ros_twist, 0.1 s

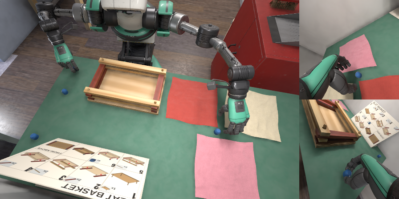R 488 -264 837, -2 1 -100, 86 50 -1, 17, tips 15 31 124, 24 63 125, 6 63 125, -10 41 57, -21 40 52. L 753 487 896, 0 0 -100, -97 -26 0, 60, tips 15 -9 124, 21 -84 126, 4 -84 125, -13 -85 122, -28 -87 109. Base. Camera 1012 198 1511, -48 -4 -88, -10 99 1

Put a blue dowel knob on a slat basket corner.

right_twist: {linear: {x: 0.000, y: 0.032, z: 0.106}, angular: {x: 0.00, y: 0.00, z: 0.00}}
right_gripper: {position: 0.002}
right_thumb: {thumb_x: 0.000, thumb_y: 0.000, thumb_z: 0.000}
right_index: {index_x: 0.000, index_y: 0.000, index_z: 0.000}
right_middle: {middle_x: 0.000, middle_y: 0.000, middle_z: 0.000}
right_ring: {ring_x: 0.000, ring_y: 0.000, ring_z: 0.000}
right_little: {little_x: 0.000, little_y: 0.000, little_z: 0.000}
left_twist: {linear: {x: 0.000, y: 0.000, z: 0.000}, angular: {x: 0.00, y: 0.00, z: 0.00}}
left_gripper: {position: 0.060}
left_thumb: {thumb_x: 0.000, thumb_y: 0.000, thumb_z: 0.000}
left_index: {index_x: 0.000, index_y: 0.000, index_z: 0.000}
left_middle: {middle_x: 0.000, middle_y: 0.000, middle_z: 0.000}
left_ring: {ring_x: 0.000, ring_y: 0.000, ring_z: 0.000}
left_little: {little_x: 0.000, little_y: 0.000, little_z: 0.000}
cmd_vel: {linear: {x: 0.000, y: 0.000}, angular: {z: 0.00}}
